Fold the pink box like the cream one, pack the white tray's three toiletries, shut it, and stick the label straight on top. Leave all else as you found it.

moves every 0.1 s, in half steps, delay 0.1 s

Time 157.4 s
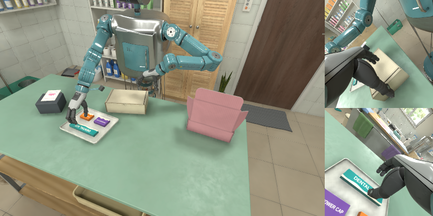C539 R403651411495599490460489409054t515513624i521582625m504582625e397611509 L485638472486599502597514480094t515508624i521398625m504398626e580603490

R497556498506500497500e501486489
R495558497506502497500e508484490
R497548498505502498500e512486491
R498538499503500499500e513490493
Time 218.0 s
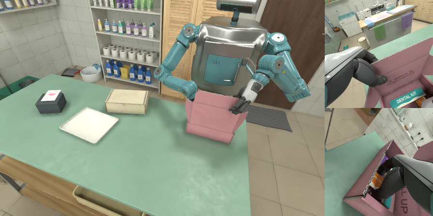C539 R566668431498600491595500468065t515507624i521586625m504586625e508632500 L583614395462591518532495594023t515472624i521434625m504434625e669609424

hold
Ri500501501
Rm500502500
L499500497
Ri500502500m500501500
Rm500499500
hold
Ri500503500
Lt500498500i500502500m500502500
Lt500496500i500504500m500504500
Lt500496500i500504500m500505500
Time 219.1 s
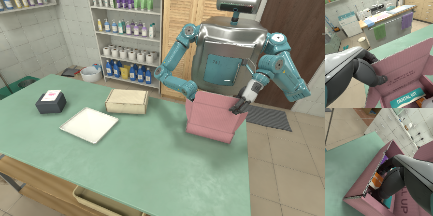C539 R566668431498600492595499468065t515507624i521586625m504587625e508632500 L583613394462591518532495594022t516471624i521435625m504435625e669609424

Lt500496500i500504500m500505500
Ri500503500 Lt500496500i500504500m500505500
Li500504500m500505500
Lt499496500i500505500m500505500
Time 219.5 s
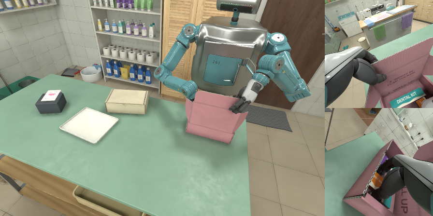C539 R566668431498600492595499468065t515507624i521586625m504587625e508632500 L583613394462591518532495594011t516466624i521440625m504441625e669609424

Lt499496500i500505500m500505500
Lt500496500i500505500m500505500
Ri500504500 Lt500496500i500505500m500505500
Lt500499500i500503500m500501500
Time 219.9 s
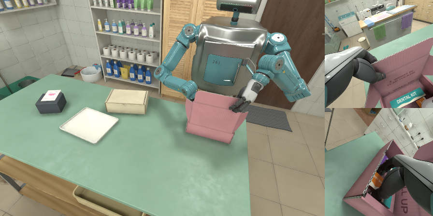C539 R566668431498600492595499468065t515507624i521586625m504587625e508632500 L583613394462591518532495594001t515463624i521446626m504447626e669609424

Lt501488496i499507497m500503498
Lt503477489i499513493m501507495
Rt500499500 Lt504469484i498518490m501510494
Lt504471485
Lm500511495e481522510
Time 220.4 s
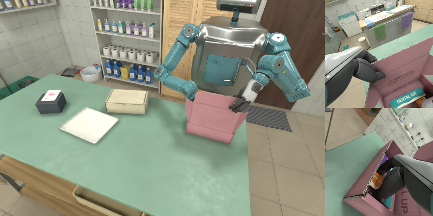C539 R566668431498600492595500468065t515507624i521587625m504587625e508632500 L583614394462591518532495594000t515460623i522448625m505448625e669609424

Le458546522
Li497518491e445552529
Le441548532
Le438542534
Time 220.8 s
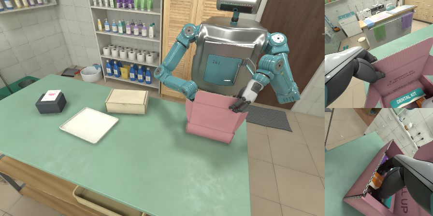C539 R566668431498600492595500468065t515507624i521587625m504587625e508632500 L583614394462591518533495594000t515460623i522448625m503448625e662617428

Le434536537
L501500498499500502500e436530538
L501500503483498506500e470538541
L503502506461498513500
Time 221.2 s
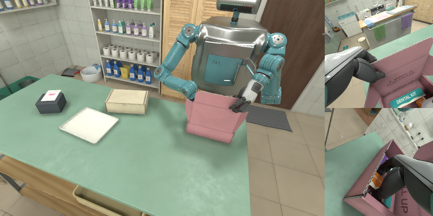C539 R566668431498600492595500468065t515507624i521587625m504587625e508632500 L583613394461590518533496594000t515460623i521448625m503448625e648625436

Rt500498500 L505504512440500522500
L507508513426500525500
L505510512429500525500t503473487i498520490m502510494
Ri501504500 L502512505437500522500
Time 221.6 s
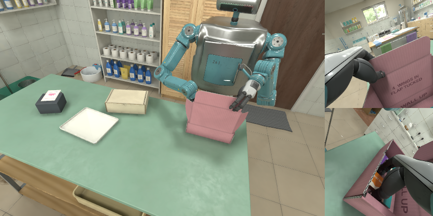C539 R566668431498600492595500468065t515507624i521587625m504587625e508632500 L583614395451586487530531590000t516459623i521447625m503448625e657638449

L499514497444500519500
L498514492446500518500
L497516489451502518500
L496518486454506520500
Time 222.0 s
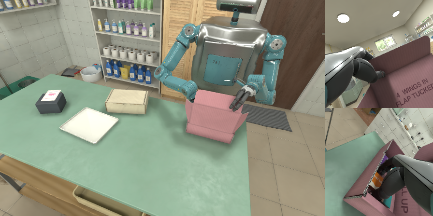C539 R566668430498600491595500468065t515507624i521587625m504587625e508632500 L583615395438560450521575563000t516459623i521447625m503449625e668647466

L495520484456508521500
L496522479456510521500
L492526473453514522500
L490530465452516521500
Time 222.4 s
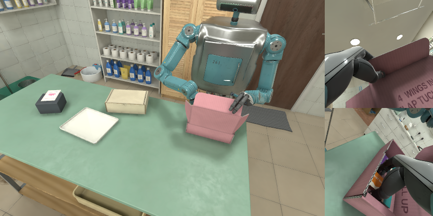C539 R566668430498600491595500468066t515507624i521587625m504587625e508632500 L582616392429532438512593534000t516459623i521447625m503449625e669650474

L490532465458512518500
L490528469467506514500
L494520478482502508500t501474487i498521489
hold
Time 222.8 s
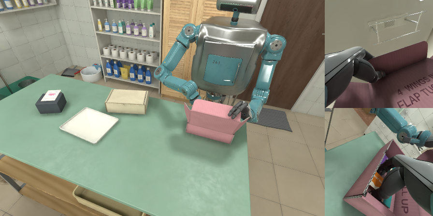C539 R566668430498600491595500468066t515506624i521587625m504587625e508632500 L580620386422503438501600502000t516459623i521446625m503449624e661649470

hold
Ri500503501
L498506495t501478490i498519491m501509495
Rt500500499 L500496504523494492500t500490497i499508497m501504498
Rt500501500 L504482518546484482500t500501500i499500500m500499500
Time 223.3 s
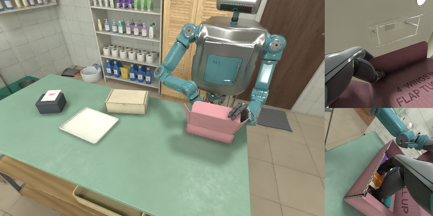C539 R566668431498600491595499468066t515506624i521587626m504587625e508632500 L580621385422500438500600499000t516459623i522446625m503448624e660648469

L509474530553480479500i499499500m500499500
Ri500504499 L509474533547480481500t500502500i500498500m500499500
R500514500 L512476532540482481500t500502500m500498500
R500512500 L513472535537484479500t500504500i500495500m500495500e500498491
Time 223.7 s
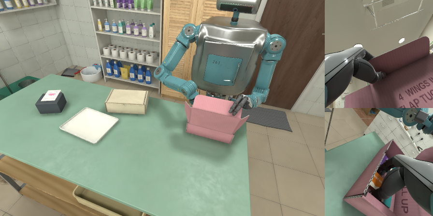C539 R566668431498600491595499468066t515506624i521587626m504587625e508632500 L582617390433532433512594533001t516461624i521444626m503446625e665650477

R500502500502500505500 L533464532534480476500t499511500i500490499m500488500e507492463
R500488500 L560456529534476471500t499514500i500490500m500489500
R500458500 L578464504533478470500t499510500e511474419
R500426500i500498500 L582476472527482472500t500503500m501497500e526460404
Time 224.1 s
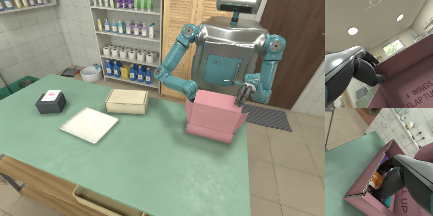C539 R566668431496600492595501468067t515507624i521590625m504587625e508632499 L590610398451560437520579559020t515471624i521435625m503436625e665649471

R500424500i500497500e496482477 L580492460528492474500t500499501e536456415
R500440500 L571504471535504478500
R500454500 L561514481539516478500m500499500
R500460500i500499500 L550522480541524479500t500499500
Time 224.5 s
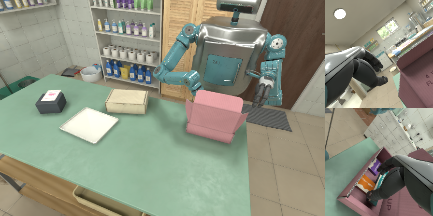C539 R566653431495600492595502468066t515507624i521588625m504587625e507628495 L607608393467580450529559575026t515474625i521433626m504433625e672641453

R502466501 L538526477540528481500
R500472500 L527526476534530484500
R486476504501500498500 L516524479523532488500
R466480511499500493500 L509520484514536492500
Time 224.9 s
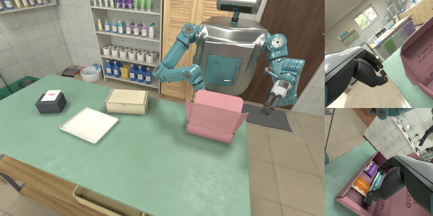C539 R566645431495600492595502468066t515507624i521587625m504587625e506625492 L616614389473594481551531580026t515474625i521433626m504433625e679632443

R436484521501502487500 L504518489506540490500
R409486532502504480500 L503518490501546489500
R392486538499504477500 L500518491498554487500
R388488541497504476500 L500518491496560486500
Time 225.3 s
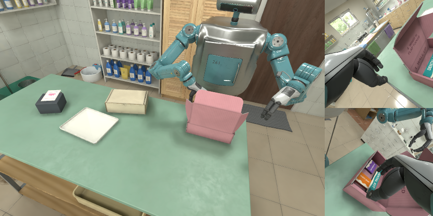C539 R554641435505600492594493466066t515507624i521587625m504587625e498624501 L618618387477597495575521562026t515474625i521433626m504433625e683627440

R400486536499504477500 L499518493493566484500
R419482526498506478500 L498516495490570485500e481468469
R435476498498508483500 L499510497491552491500
R445470463498510487500
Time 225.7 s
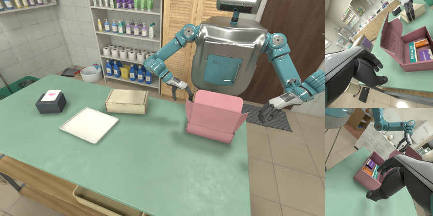C539 R533638442522597490590476463066t515507624i521587625m504587625e489621518 L618622385486599499597514519026t515474625i521433626m504433625e681620433

R450460422497512489500
R447452389496514491500
R461464410496512495500 L501502498500500500500
R484486459
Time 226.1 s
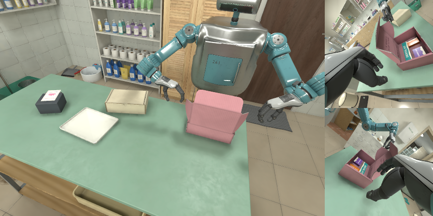C539 R521629427530594485584467457066t515507624i521587625m504587625e490617507 L618622385488599499599512509026t515474625i521433626m504433625e680619432

R497498494 L499498502
L499498502
hold
hold
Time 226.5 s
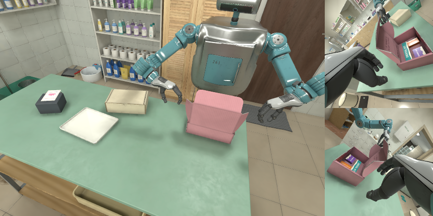C539 R519627422530594484582466455066t515507624i521587625m504587625e490615503 L618622385487599499599513509026t515474625i521433626m504433625e680619432

hold
L502502501
hold
hold
R504484468502536505500t500499500i500501500m500501500 L481498480493484512500t500501500
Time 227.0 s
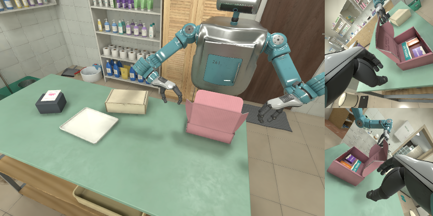C539 R519627422530594483582466455066t515507624i521587625m504587625e490616503 L618622386487599499599513509026t515474625i521433626m504433625e680619432

R510470437501570510500t500496500i500504500m500504500 L460496464489470524500t500506500i500494500m500494501
R526470437500566509500 L450498475489470524500t500512500i500488500m500488501
R541480452497546505500 L443502496493480517500t500516500i500484500m500484500
R564500471496524503500 L436510521497490510500t500518500i500483500m500483500
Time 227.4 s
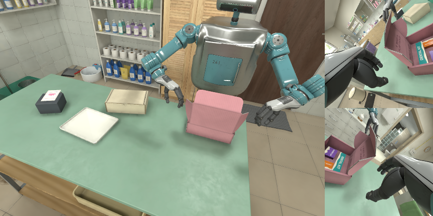C539 R521623413519595477566470431070t515504624i521589625m504589625e490615502 L613622381478597492595524522032t515477625i521429626m504429626e678623435

R581514486 L431518542t500513500i500487500m500487500
R576518499 L442518548m500493500
R561512506500500500500 L456512542
R534506505 L477506526
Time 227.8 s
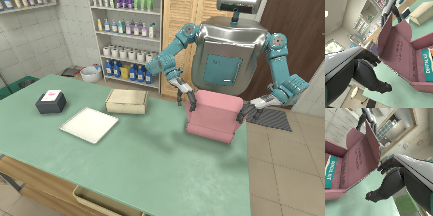C539 R536624408513595473555471422073t515503624i521591625m504591625e495618498 L597625387473595488592530527072t515496625i521409626m504410626e672629438

L492502510
hold
R500500500
R503500502500502500500 L498500503500498500500
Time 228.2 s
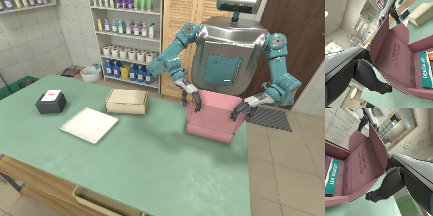C539 R541625409513596473555471422073t515503624i521591625m504591625e496620498 L594625390473595488592530527073t515497625i521409626m504409626e671630439

R523500508503516499500 L488500518501484498500
R541502516503528499500 L478500536501472498500
R546502521496522495500 L477500545499478506500
R541504525487508490500 L484504546496492516500
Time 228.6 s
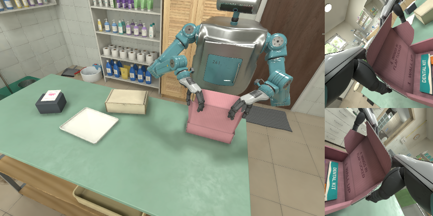C539 R546625411510596473545471415074t514502624i521591625m504591625e498622498 L591625395475596485587529539074t514498625i521409626m504409626e669632441

R529508530482496483500 L496510544496504523500
R518512537480486478500 L509514542500514530500t502499500e532540561
R512518544479476472500t502501500 L517518539504524534500e542534564
R509524542482468467500e485510581 L519524536507532536500t503499500
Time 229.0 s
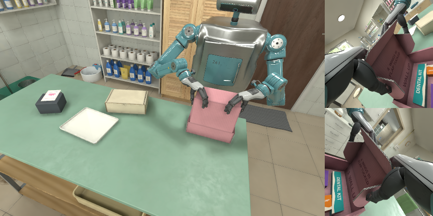C539 R553627418525589462544454423074t514502624i521591625m504591625e499628508 L591627405457589485582546534074t513498624i521409626m504409626e673640452

R505528537487460465500t503501500e488502559 L519528531510540535500t503498500i500499500
R500532532492456466500e501508530 L519532527515544531500t502493500i500503500m500502499
R499536527494452469500e520520502 L517534523515548527500
R502536526494446474500 L514536524511554525500t500494501i500506500m500503500
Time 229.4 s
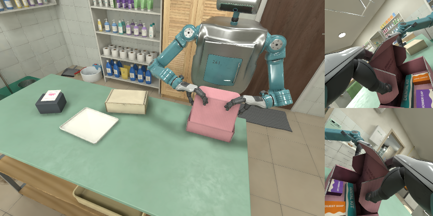C539 R554633426556576467551437441075t516502624i521592625m504591625e496630521 L594633412435576509576563515071t515496624i521408626m504410625e681643461

R505536524495444481500t501501501 L512538520508554518500t499494500m500503500
R505534519495450488500 L511536517505550512500m500503500
R502522513497468494500 L506522510502532505500t499498500
Rt500502500
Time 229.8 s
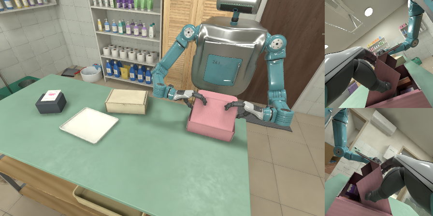C539 R555640431574566488559428464074t517502625i521591625m504591625e503634514 L597640417435566537569572492065t515492624i521410626m504414625e677641456

Rt499502500 Lt499500500i500503500
Lt499500500
R500498500t499498500i500503500m500504500 Li501502500
R488486505t499496500i500504500 Lt499500500
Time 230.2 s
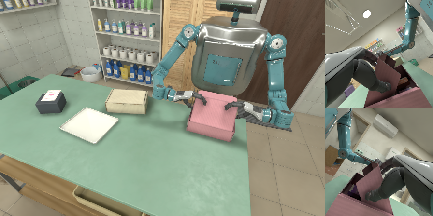C539 R555640432574566490560427466074t516502625i521591625m504591625e503634512 L597640417436566538569572490066t515493625i521410625m504414625e676640454

R476466514t498496500 Li500501500m500499500
R477436538t499498500
R486416558m500501500
R497436551503502502500
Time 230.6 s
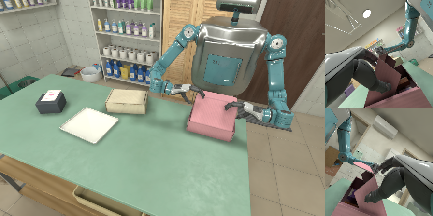C539 R551630437574566490560428466082t515498625i521595625m504595625e499631515 L597640417436566538569572490067t515494624i521410625m504413625e676640454

R507468529508504502500
R511484513514508503500
R514486508520512509500
R520488504527518513500 L500500500
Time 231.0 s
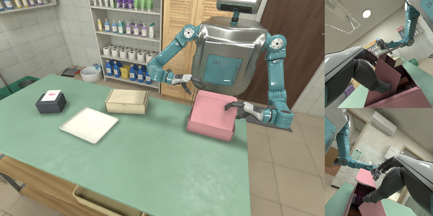C539 R553623443571569492560433457082t515498625i521595625m504595625e494628522 L597640417436566538569572490067t515494624i521410625m504413625e676640454

R525490500535524515500
R530490496542528519500
R536492493548532520500
R548494488554536523500
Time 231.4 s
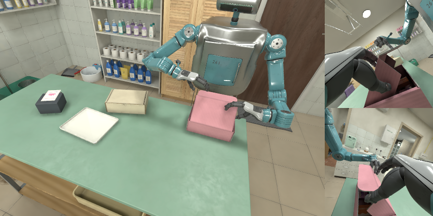C539 R557621444562578499559452435082t515498625i521595625m504595625e487620521 L597640417436567538569572490067t515494624i521410625m504413625e676640454

R555494483559540526500
R565496474567546528500
R569498470564548529500
R546498480541532521500
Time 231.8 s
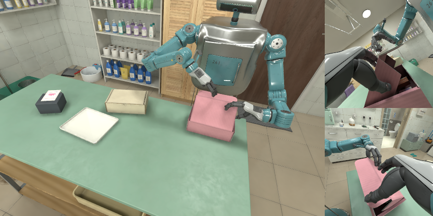C539 R570621440547585523536505407082t515498625i521595625m504595625e489612501 L597640417436567538569572490067t515494624i521410625m504413625e676640454

hold
hold
hold
R499518493495500497500t500501500i500496500m500497500 Lt500499500
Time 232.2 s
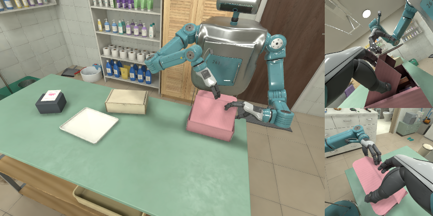C539 R574620439544585528527518405082t515498625i521595625m504595625e495609489 L597640417436567538569572490067t515494624i521410625m504413625e676640454

R495536488490500497500t500507500i500491500m500492500 Lt499500500i500501500
R491538491492500498500t500510500i500487500m500488500 Lt500501500i500499500
R495528493494500499500t500510499i500494500m500489500 L503498499t500502500i500498500m500498500
R498514495t500508499i500495500m500495500 L519478495t500502500i500498500m500497500
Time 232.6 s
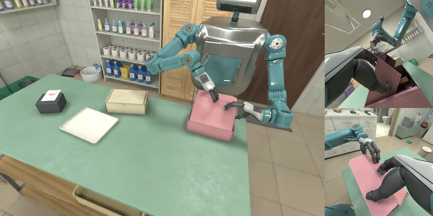C539 R573626437545586525527513405068t515504625i521586625m504588625e494612492 L597640417436567538569572490068t515494624i521409625m504413625e676640454

R500506500498500499500t500503500m500497500 L529458484498500499500t500502500i500497500m500497500
Rm500499500 L510466465494504483500t500506500i500494500m500492500
Rt500505500i500496500m500497500 L480488445488508464500t500506500i500496500
Rt501509500i500493500m500495500 L456502418479510443500i500499500
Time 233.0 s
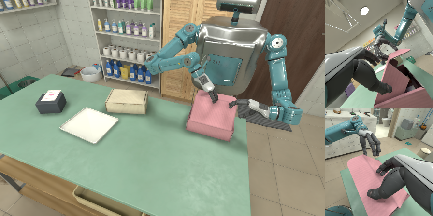C539 R573628437545586522527511404057t515511624i521582625m504583625e494613494 L600635414440570537572568488076t515498624i521405625m504409625e677637449

Rt501510499i500493499 L442508402474512428500
Rt500497500i500503500m500500501 L447512411477512435500
Rm500501500 L453518437482508451500
L448538478488504473500
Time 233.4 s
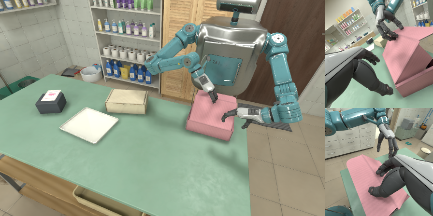C539 R573628437545586523527511404048t516516624i521578625m504580626e494613494 L591638393485595528593523472084t515503624i521404625m504404625e661615427

Rm500501500 L439556512
L436570529
R500500500498500499500m500501500 L442570530
R500504500490500497500 L465560522
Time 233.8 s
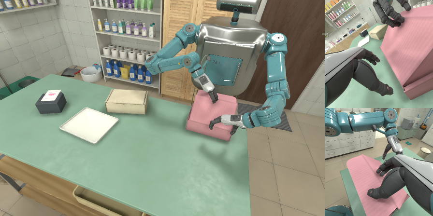C539 R573628437545586523527511404054t515512624i521581625m504581625e494613494 L578650395493597524594514470084t515503624i521404625m504404625e649612426

R499508502481500494500 L490548513
R498514503466500491500t500501500 L503536511
R498516503460500489500m500499500 L506528510
R498512503473500492500 L503516506
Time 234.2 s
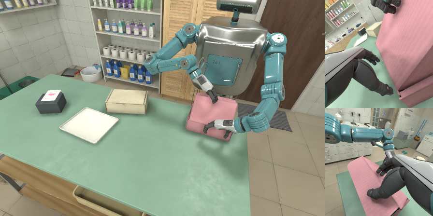C539 R573630436550586507527492404056t516511624i521581625m504582625e492616501 L576660398493597524594514470084t515503624i521404625m504404625e646616430

Rt499502500
hold
hold
Rt498503500
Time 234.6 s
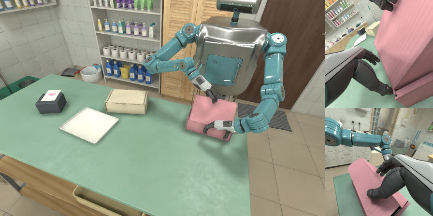C539 R573631437552585500527484405055t516511624i521581625m504581625e491619507 L576661399493597524594514470084t515503624i521404625m504404625e647618430

R497506501488502498500
R493514505465504492500
R491522504462502490500
R491524495474500493500
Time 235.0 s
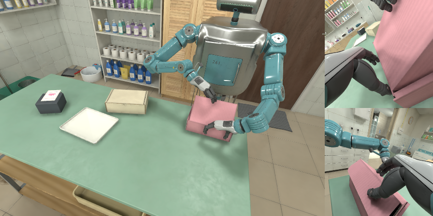C539 R572632437555582487525469408053t516513625i521581625m504581625e490621513 L576661399493597524594514470084t515503624i521404625m504404625e647617430

R491524483
R493524480502502501500t497501500 Li501500500
R495524484
R498528492497500501500t495502499
